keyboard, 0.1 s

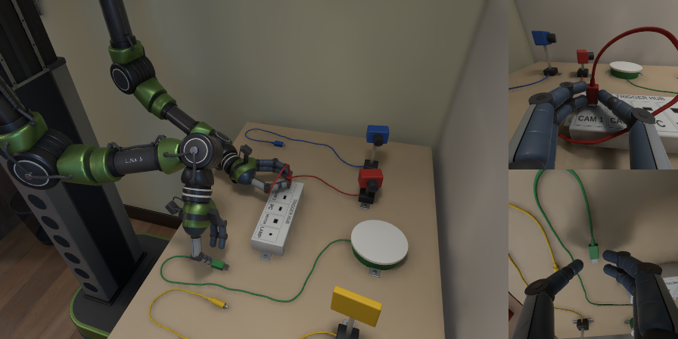R -129 644 496, 12 99 -4, 37 0 93, 28, tips 0 -23 146, 12 22 146, -12 22 146. L 52 639 722, 96 10 -26, -27 8 -96, 12, tips 0 14 144, 12 -17 145, -12 -15 146. Base. Camera 705, -3 64 77, 100 5 0

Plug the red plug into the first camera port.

L> f3 x12
